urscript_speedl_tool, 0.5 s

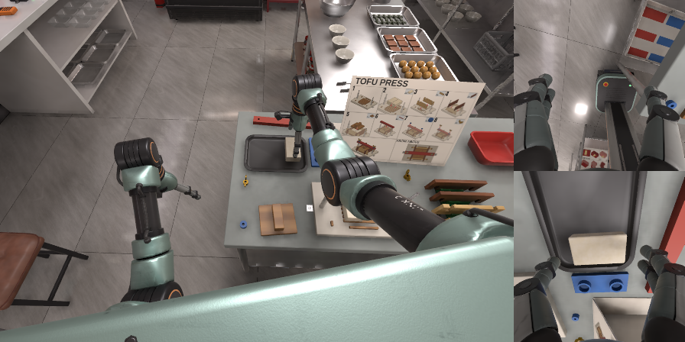R 141 653 541, 0 100 0, 3 0 100, 115, tips 0 -67 145, 12 65 146, -12 65 146. L -259 632 286, 0 100 0, 99 0 17, 126, tips 0 75 145, 12 -74 147, -12 -74 147. Base. Camera 1527, 0 85 53, 100 0 0

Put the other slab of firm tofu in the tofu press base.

speedl(in_tool([-0.002, 0.000, 0.066, 0.00, 0.00, -0.02]), a=5) # right
rq_move(32) # right
set_thumb([0.000, 0.006, 0.000]) # right
set_index([0.000, -0.005, 0.000]) # right
set_middle([0.000, -0.005, 0.000]) # right
speedl(in_tool([0.000, 0.000, 0.000, 0.00, 0.00, 0.00]), a=5) # left
rq_move(0) # left
set_thumb([0.000, 0.000, 0.000]) # left
set_index([0.000, 0.000, 0.000]) # left
set_middle([0.000, 0.000, 0.000]) # left
set_base([0.000, 0.000, 0.000])
